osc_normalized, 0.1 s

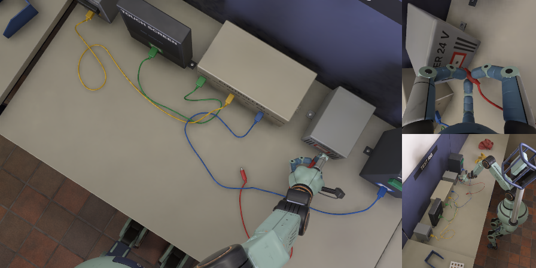R 613 -268 48, 73 -6 -68, -68 7 -73, 12, tips 0 -14 130, 13 6 130, -13 6 130. Base. Camera 391 -10 1184, 10 6 -99, 54 -84 0

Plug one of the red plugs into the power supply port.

[0.031, 0.001, -0.001, -0.001, 0.010, -0.003, 1.00, 0.000, 0.000, 0.000, 0.000, 0.000, 0.000, 0.000, 0.000, 0.000, 0.000, 0.000, 0.000]
